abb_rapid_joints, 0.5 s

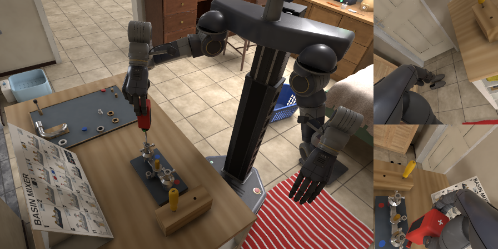R joints 41 78 -45 95 72 -98 6, 515 -176 1148, 0 0 -100, 82 57 0, 35, tips 16 20 124, 25 71 125, 7 71 125, -10 43 56, -22 42 51. L joints 75 30 -32 130 45 -115 -8, 346 351 1016, 0 0 -100, -100 0 0, 96, tips 15 12 123, 21 -106 124, 4 -106 125, -13 -107 122, -28 -104 102. Torso joints 599. Base. Camera 937 320 1693, -58 -43 -70, -62 78 4
T_ROB_R: MoveAbsJ [41.1,77.7,-45.3,94.7,72.1,-97.9,5.8], vmax, fine, tool0;
T_ROB_R: g_MoveTo 35.4;
T_ROB_R: Set_thumb [16.0,20.4,124.3];
T_ROB_R: Set_index [25.1,70.7,125.2];
T_ROB_R: Set_middle [7.1,70.9,124.9];
T_ROB_R: Set_ring [-10.1,43.1,55.8];
T_ROB_R: Set_little [-21.8,41.8,50.8];
T_ROB_L: MoveAbsJ [75.1,30.1,-32.5,130.2,44.7,-115.2,-7.6], vmax, fine, tool0;
T_ROB_L: g_MoveTo 96.0;
T_ROB_L: Set_thumb [15.0,12.0,123.1];
T_ROB_L: Set_index [21.1,-105.7,124.2];
T_ROB_L: Set_middle [4.0,-106.2,125.3];
T_ROB_L: Set_ring [-12.6,-106.9,121.5];
T_ROB_L: Set_little [-28.2,-104.4,102.2];
Set_torso [598.7];
Set_base [0.0,0.0,0.0];

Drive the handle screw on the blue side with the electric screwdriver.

T_ROB_R: MoveAbsJ [41.3,76.9,-45.7,95.0,71.7,-97.4,5.7], vmax, fine, tool0;
T_ROB_R: g_MoveTo 20.9;
T_ROB_R: Set_thumb [21.1,61.7,108.2];
T_ROB_R: Set_index [21.8,49.4,118.4];
T_ROB_R: Set_middle [5.4,51.0,116.9];
T_ROB_R: Set_ring [-10.4,42.5,56.1];
T_ROB_R: Set_little [-21.4,41.8,50.7];
T_ROB_L: MoveAbsJ [75.0,30.3,-32.5,130.2,44.7,-115.2,-7.4], vmax, fine, tool0;
